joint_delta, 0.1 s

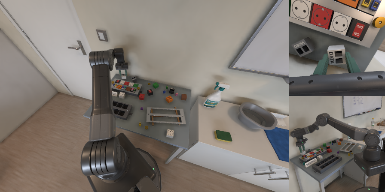R joints 35 76 28 0 76 3, 634 -478 73, 0 0 -100, 61 79 0, 41. Torso joints 480. Base. Head -43 50. Camera -111 -56 737, 47 -44 -77, -69 -73 0

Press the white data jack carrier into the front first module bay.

R495462535500504563488 B500500500
